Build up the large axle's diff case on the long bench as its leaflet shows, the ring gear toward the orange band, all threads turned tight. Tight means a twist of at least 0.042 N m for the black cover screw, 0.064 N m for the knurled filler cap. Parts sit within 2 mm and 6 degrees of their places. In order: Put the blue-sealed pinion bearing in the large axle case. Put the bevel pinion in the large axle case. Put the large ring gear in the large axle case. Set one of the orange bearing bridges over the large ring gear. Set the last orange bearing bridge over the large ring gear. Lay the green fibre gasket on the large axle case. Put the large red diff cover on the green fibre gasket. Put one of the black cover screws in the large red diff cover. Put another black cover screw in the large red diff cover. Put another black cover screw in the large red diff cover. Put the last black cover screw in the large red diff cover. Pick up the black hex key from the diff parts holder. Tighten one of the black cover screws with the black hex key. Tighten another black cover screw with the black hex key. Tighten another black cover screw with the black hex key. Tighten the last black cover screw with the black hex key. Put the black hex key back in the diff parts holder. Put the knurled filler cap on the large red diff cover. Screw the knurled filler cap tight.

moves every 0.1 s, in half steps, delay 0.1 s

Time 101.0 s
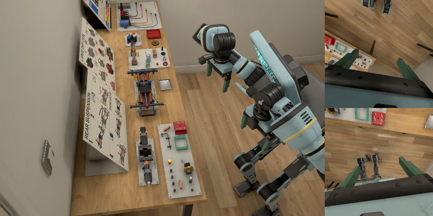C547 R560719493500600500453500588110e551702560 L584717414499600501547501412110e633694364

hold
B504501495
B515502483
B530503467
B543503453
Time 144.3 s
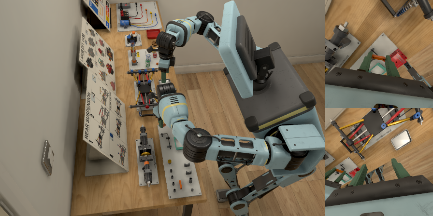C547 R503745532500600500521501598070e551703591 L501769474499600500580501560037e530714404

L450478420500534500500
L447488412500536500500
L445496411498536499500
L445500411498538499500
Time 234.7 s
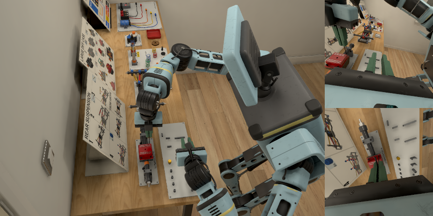C547 R485751443500600500600500494002e518699513 L522740429487528595599501513016e577752323

R499502502500610500500e503486497
R499502502500608500500
R501502503500610500500
R502502501500610500500
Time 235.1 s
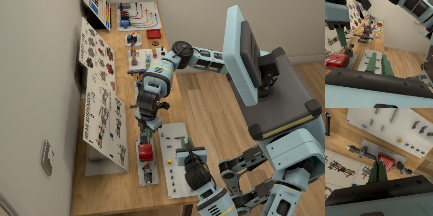C547 R485751443500600499563500422002e519696513 L522740429487528595599501513016e577752323

R500502500501610498500e506482491
R500502500501610498500
R502502501500610500500
R501502503500608500500
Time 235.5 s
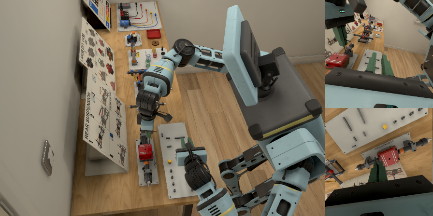C547 R485751443501600500484500401002e520692512 L522740429487528595599501513016e577752323

R501502503500610500500
R500502500500610500500
R500502500500610500500e509478493
R499502502500610500500
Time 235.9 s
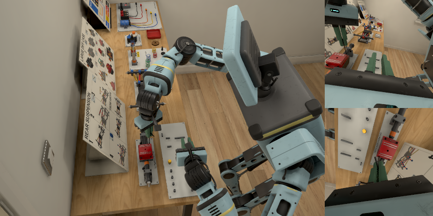C547 R485751443500600500417500445002e521689511 L522740429487528595599501513016e577752323

R499502502500602500500
R499500502500564500500
hold
hold
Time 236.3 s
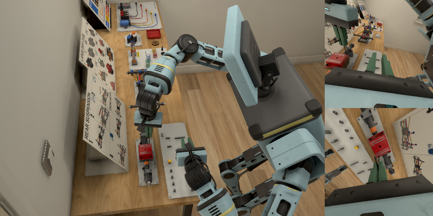C547 R485751443500600499401500511002e522685510 L522740429487528595599501513016e577752323

hold
R499496502
R499492502502494501500
R500492500503456499500
R500496500503414499500
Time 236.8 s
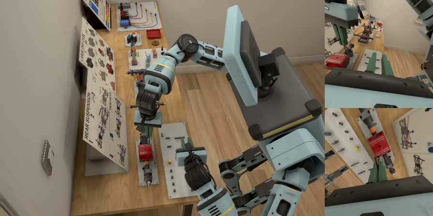C547 R485750444500600500401500510002e523685510 L522740429487528595599501513016e577752323

R501500498500394500500
R500500500500390500500
R500500500500390500500
R498500499500390500500
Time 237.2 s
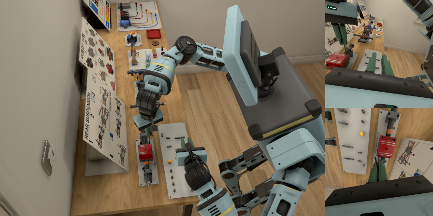C547 R485750444501600500419501441002e521689511 L522740429487528595599501513016e577752323

R501502498501390498500
R501500498501390498500e497510501
R500500500500390500500
R500498500500390500500
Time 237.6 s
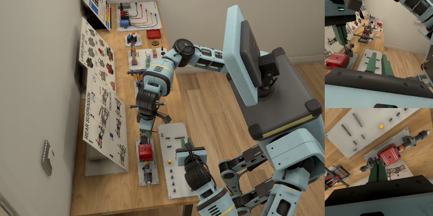C547 R485750443501600500489500401002e520693512 L522740429487528595599501513016e577752323

R500500500500392500500
R501502498500390500500
R501502498500390500500
R500500500501390498500
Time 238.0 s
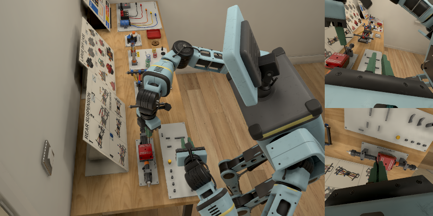C547 R485750443500600500566500425002e519696513 L522740429487528595599501513016e577752323

R500500500501390498500
R501500498500388500500e499506502
R500500500500390500500
R502500501500390500500
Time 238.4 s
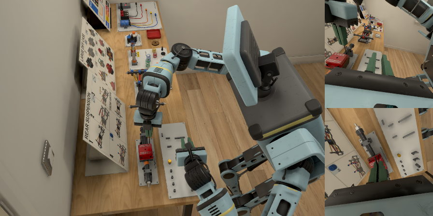C547 R485750443501600500600499499002e518698513 L522740429487528595599501513016e577752323

R502500501500390500500
R500500500500390500500
R500500500503390499500
R500500500503390499500
